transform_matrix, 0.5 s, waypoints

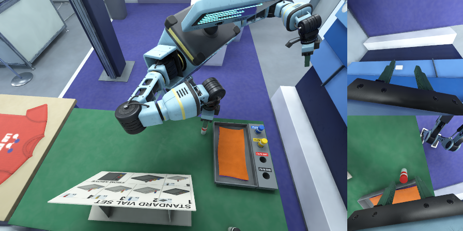R 368 -290 117, 0 0 -100, -50 87 0, 52. L 563 393 148, 46 12 -88, -26 97 0, 52. Base. Camera 553 -662 760, -41 38 -83, 72 69 -4
right matrix: -0.868 -0.496 -0.003 0.368 -0.496 0.868 0.001 -0.290 0.003 0.002 -1.000 0.117; gripper: 0.052
left matrix: -0.848 -0.259 0.463 0.563 -0.230 0.966 0.120 0.393 -0.478 -0.005 -0.878 0.148; gripper: 0.052
base: 0.000 0.000 0.000

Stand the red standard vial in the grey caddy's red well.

right matrix: -0.865 -0.501 0.001 0.371 -0.501 0.865 -0.002 -0.292 0.000 -0.002 -1.000 0.059
left matrix: -0.848 -0.259 0.463 0.563 -0.230 0.966 0.120 0.393 -0.478 -0.004 -0.878 0.148
